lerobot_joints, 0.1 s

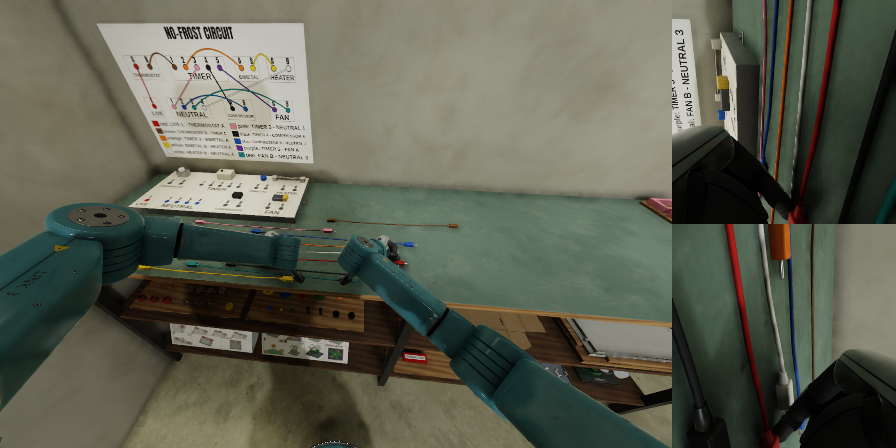R joints 48 -1 -54 71 -24 -95 26, 573 -130 12, 4 -71 -71, 100 4 1, 9, tips 14 30 125, 15 64 125, 6 44 75. L joints 85 28 -113 89 28 -89 66, 559 281 12, -1 71 -71, -100 -2 -1, 7, tips 14 -31 124, 15 -62 125, 6 -44 74. Torso joints 321. Base. Camera 145 8 525, 75 7 -66, 10 -100 0
{"right_j1.pos": 48.2, "right_j2.pos": -0.7, "right_j3.pos": -53.9, "right_j4.pos": 70.9, "right_j5.pos": -23.8, "right_j6.pos": -95.3, "right_j7.pos": 25.8, "right_grip.pos": 10, "right_thumb_x.pos": 13.8, "right_thumb_y.pos": 29.7, "right_thumb_z.pos": 124.5, "right_index_x.pos": 15.0, "right_index_y.pos": 64.2, "right_index_z.pos": 125.4, "right_middle_x.pos": 6.3, "right_middle_y.pos": 43.5, "right_middle_z.pos": 74.6, "left_j1.pos": 85.5, "left_j2.pos": 28.3, "left_j3.pos": -113.4, "left_j4.pos": 89.2, "left_j5.pos": 28.2, "left_j6.pos": -89.2, "left_j7.pos": 65.6, "left_grip.pos": 7, "left_thumb_x.pos": 13.9, "left_thumb_y.pos": -30.6, "left_thumb_z.pos": 124.0, "left_index_x.pos": 15.4, "left_index_y.pos": -62.0, "left_index_z.pos": 124.6, "left_middle_x.pos": 6.5, "left_middle_y.pos": -43.6, "left_middle_z.pos": 74.4, "t1.pos": 321.5, "forward.pos": 0.0, "left.pos": 0.0, "turn_left.pos": 0.0}

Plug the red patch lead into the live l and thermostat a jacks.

{"right_j1.pos": 48.2, "right_j2.pos": -0.7, "right_j3.pos": -53.8, "right_j4.pos": 70.3, "right_j5.pos": -23.4, "right_j6.pos": -94.9, "right_j7.pos": 25.7, "right_grip.pos": 1, "right_thumb_x.pos": 14.8, "right_thumb_y.pos": 35.6, "right_thumb_z.pos": 124.5, "right_index_x.pos": 15.0, "right_index_y.pos": 59.3, "right_index_z.pos": 125.3, "right_middle_x.pos": 6.2, "right_middle_y.pos": 43.7, "right_middle_z.pos": 74.0, "left_j1.pos": 85.4, "left_j2.pos": 28.3, "left_j3.pos": -113.4, "left_j4.pos": 88.7, "left_j5.pos": 28.4, "left_j6.pos": -88.6, "left_j7.pos": 65.3, "left_grip.pos": 2, "left_thumb_x.pos": 14.8, "left_thumb_y.pos": -35.1, "left_thumb_z.pos": 124.2, "left_index_x.pos": 15.4, "left_index_y.pos": -59.9, "left_index_z.pos": 125.5, "left_middle_x.pos": 5.6, "left_middle_y.pos": -43.7, "left_middle_z.pos": 74.1, "t1.pos": 320.8, "forward.pos": 0.1, "left.pos": -0.1, "turn_left.pos": 0.0}
